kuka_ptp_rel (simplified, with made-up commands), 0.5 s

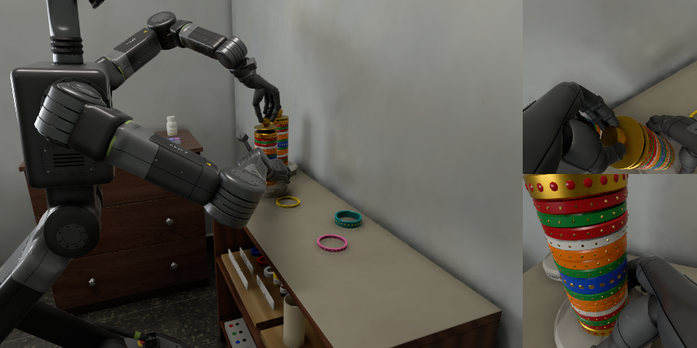R joints 62 22 -82 90 -151 30 -91, 524 105 46, -2 70 -71, 97 18 15, 96, tips 16 -11 123, 21 105 124, 4 105 125, -12 106 121, -28 102 104. L joints 128 30 -118 104 80 -66 81, 529 111 244, -1 0 -100, -100 -9 1, 21, tips 16 -27 124, 21 -62 125, 4 -65 126, -13 -59 121, -28 -61 110. Torso joints 270. Base. Camera 119 -982 475, 32 89 -34, 94 -34 -1

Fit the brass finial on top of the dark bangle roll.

R: PTP_REL {A1 -0.13, A2 -0.07, A3 -0.07, A4 -0.29, A5 -0.01, A6 -0.24, A7 -0.05}
R: GRIP(86.2)
R: SET_thumb({thumb_x -0.9, thumb_y -0.9, thumb_z -1.0})
L: PTP_REL {A1 -9.54, A2 9.09, A3 9.21, A4 -7.87, A5 25.10, A6 12.21, A7 -68.70}
L: GRIP(5.9)
SET_torso({t1 1.3})
